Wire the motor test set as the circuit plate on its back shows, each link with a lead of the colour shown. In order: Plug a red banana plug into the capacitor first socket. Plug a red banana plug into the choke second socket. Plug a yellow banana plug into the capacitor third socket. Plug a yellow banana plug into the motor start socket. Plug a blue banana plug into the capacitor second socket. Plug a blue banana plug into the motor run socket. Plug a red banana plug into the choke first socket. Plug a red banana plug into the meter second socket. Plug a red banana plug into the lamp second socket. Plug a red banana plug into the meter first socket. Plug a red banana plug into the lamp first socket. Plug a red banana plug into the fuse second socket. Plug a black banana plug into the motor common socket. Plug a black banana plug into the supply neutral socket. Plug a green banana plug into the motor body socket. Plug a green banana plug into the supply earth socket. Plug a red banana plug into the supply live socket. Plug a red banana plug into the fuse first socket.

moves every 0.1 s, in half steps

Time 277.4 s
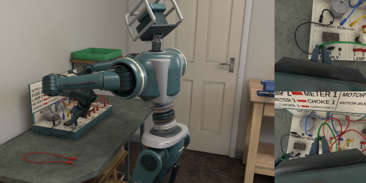C515 R395631681450586499499500600011e494576705 L408653632449581527546499589011e406578555

L500508500
L500506500
L500506500
L500506502
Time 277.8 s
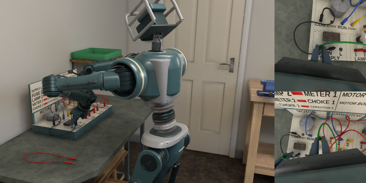C515 R395631681450586499499500600011e494576705 L407654632449581527546499589011e406579555

L502506502
L500506500
hold
hold
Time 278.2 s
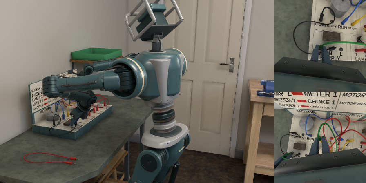C515 R395631681450586499499500600011e494576705 L407655632448581527546499589011e407579555

L500512500
L500518500
L500524500
L500526500
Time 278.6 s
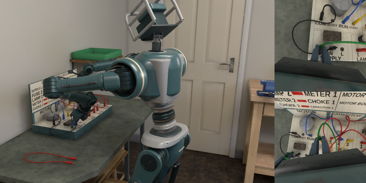C515 R395631681450586499499500600011e494576705 L407656632448581528546499589011e407580555

L500528500
L500534500
L500534500e502510508
hold
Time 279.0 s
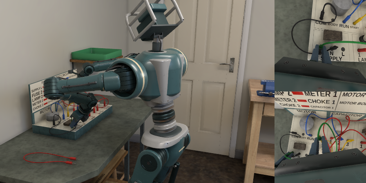C515 R396631681450586500499500600011e494576705 L407658632447580528545499589011e407581556

hold
hold
L500516500
L500506500
L500500500
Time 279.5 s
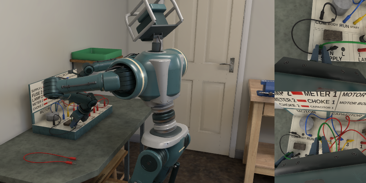C515 R395631681450586499499500600011e494576705 L407658632448581527546499589011e407581556

L500496500
hold
hold
L500496500500500500515
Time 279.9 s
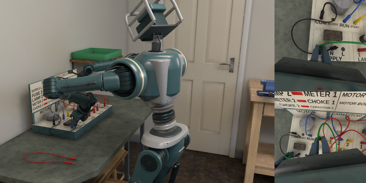C515 R395631681450586499499500600011e494576705 L407658632449581527546499589012e407581555

hold
L502498500
hold
L502496500
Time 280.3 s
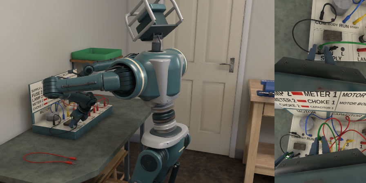C515 R395631681450586499499500600011e494576705 L407657632449581527546499589026e407580555

L507488496
L512472491
L519454485e497474488
L513442477500502498500e498464474
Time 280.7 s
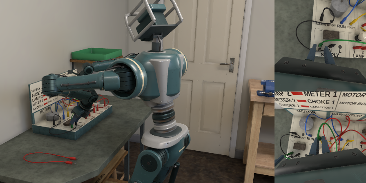C515 R395631681450586499499500600011e494576705 L410650630449581528546499589026e406577554

L502438465498504498500e498454453
R498502492 L483434451497506497500
R494504481 L466436438494510493500
R485506458 L451436429494512493500
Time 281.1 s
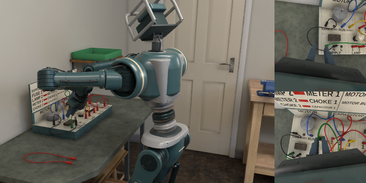C515 R394631679450586499499500600011e493576704 L406636619453584528551500586026e407568539

R475512432e460500460 L446442424494514493500
R469516415 L443446420494514491500
R467518407 L439450417492514492500e551482399
R467524417 L439454419492514492500
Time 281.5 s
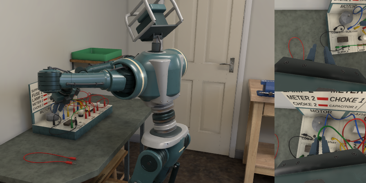C515 R388635661450587499499500600011e484577694 L393625602461588529559500580026e416563515

R471538435 L442460421492516492500
R477548460 L450472431494514493500
R484550481 L465482452495508495500
R491542496 L482490475495504497500
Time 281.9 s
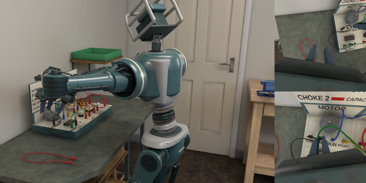C515 R383644653450587499499500600011e479583684 L384619590468590528566500575026e424564503

R496528501
R500514502
L500500500
hold
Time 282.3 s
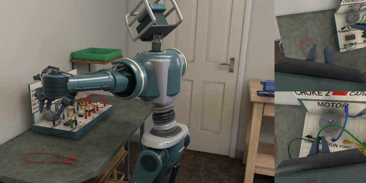C515 R383647653450587499499500600011e479585683 L384619589468591528566500575026e425564503

hold
R506504499
R514510497
R516518497
R512520497
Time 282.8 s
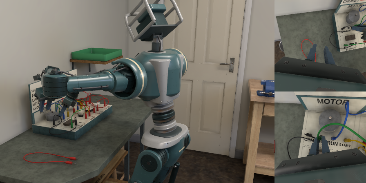C515 R385649653450586499499500600011e480586684 L384619589468591528566500575026e425564503

R505522497
R502518498
R496512493e495502489
R495504485e490496484
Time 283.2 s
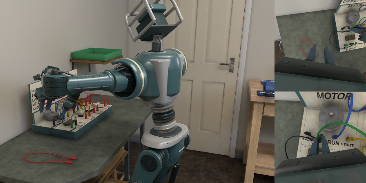C515 R386652652450586499499500600011e480588683 L384619589468591528566500575026e425564503

R491500479
R491500479
R491500479
R491500479
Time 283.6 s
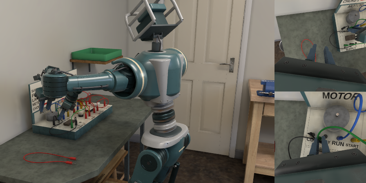C515 R384653648450587499499500600011e478587680 L384619589468591528566500575026e425564503

R491500479
R492500481
R500498500
R508496519
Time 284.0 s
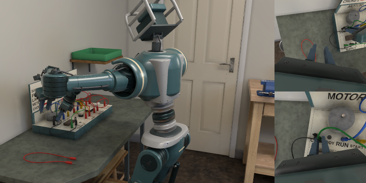C515 R383653645450587499499500600011e477588677 L384619589468591528566500575026e425564503

R512494534
R510494537
R503492530
R494492520
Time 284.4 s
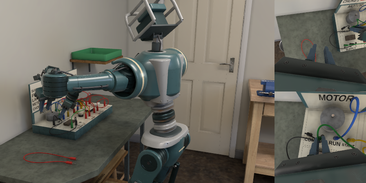C515 R385651652450586499499500600011e479587683 L384619589468591528566500575026e425564503

R490496510
R491498504
hold
R498500498
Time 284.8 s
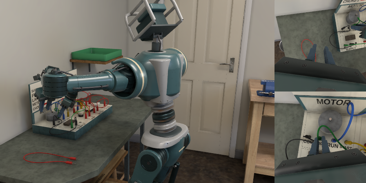C515 R383650653450587499499500600011e479587682 L384619589468591528566500575026e425564503

hold
hold
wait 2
R500504500
R500508500
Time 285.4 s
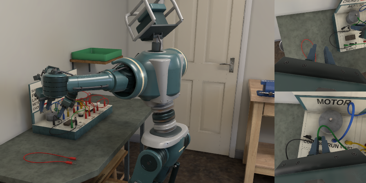C515 R383651653450587499499500600011e478587681 L384619589468591528566500575026e425564503

R500510500
R500508502
R500508500
R500508500
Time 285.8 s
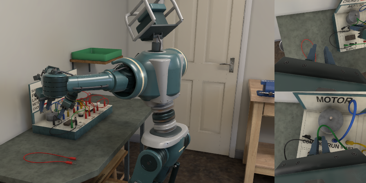C515 R383652653450587499499500600011e479588681 L384619589468591528566500575026e425564503

R500506500
R500506502
R500506502
R500506500
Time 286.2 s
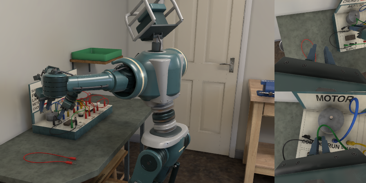C515 R383654653450586499499500600011e479589681 L384619589468591528566500575026e425564503

hold
hold
R500510500
R500518500
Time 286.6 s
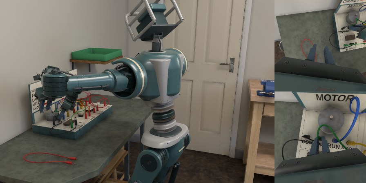C515 R383654653450586499499500600011e479589680 L384619589468591528566500575026e425564503

R500522500
R500524500e498506492
R500526500e498506492
R500530500
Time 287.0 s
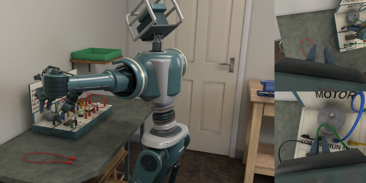C515 R383657653449586499499500600011e478590680 L384619589468591528566500575026e425564503

R500528500
hold
hold
R500514500
R500506500
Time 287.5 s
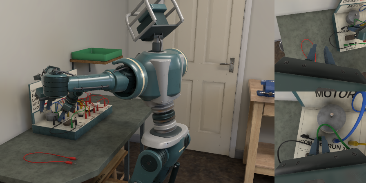C515 R383657653449586499499500600011e478590680 L384619589468591528566500575026e425564503

R500500500
R500494500
hold
hold
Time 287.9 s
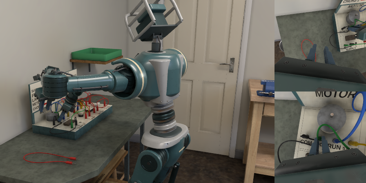C515 R383657653450587499499500600011e478590680 L384619589468591528566500575026e425564503

hold
R500494500500500500515
hold
hold
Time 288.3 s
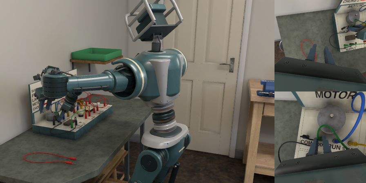C515 R383656653450587499499500600021e478589680 L384619589468591528566500575026e425564503

hold
hold
hold
R504496499
